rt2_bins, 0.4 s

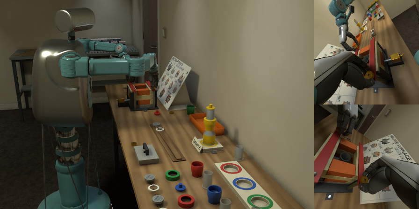R 535 109 146, 0 0 -100, 50 87 0, 23, tips 15 28 125, 21 66 125, 4 65 125. L 417 302 146, 0 0 -100, -51 86 0, 24, tips 15 -27 124, 21 -66 126, 4 -66 125. Base. Camera 135 -1804 699, 20 92 -32, 98 -22 -1

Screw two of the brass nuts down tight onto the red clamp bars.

0 129 129 129 128 128 128 204 128 126 128 128 127 128 128 128 128 127 128 128 128 128 128 199 129 131 128 128 125 128 128 130 129 128 128 128
